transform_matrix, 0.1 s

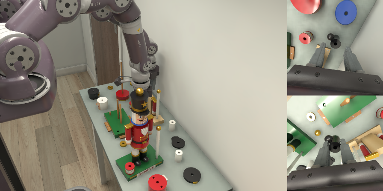R 444 -72 122, 0 0 -100, 41 91 0, 29. L 569 119 77, -1 0 -100, 98 17 -1, 48. Base. Camera 116 -797 780, 34 73 -59, 91 -42 1
right matrix: -0.914 0.406 0.002 0.444 0.406 0.914 -0.001 -0.072 -0.003 0.000 -1.000 0.122; gripper: 0.029
left matrix: -0.173 0.985 -0.009 0.569 0.985 0.173 -0.002 0.119 0.000 -0.009 -1.000 0.077; gripper: 0.048
base: 0.000 0.000 0.000

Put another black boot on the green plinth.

right matrix: -0.772 0.635 -0.006 0.415 0.635 0.772 0.003 -0.043 0.007 -0.001 -1.000 0.155; gripper: 0.025
left matrix: -0.173 0.985 -0.008 0.570 0.985 0.173 -0.002 0.119 -0.001 -0.008 -1.000 0.077
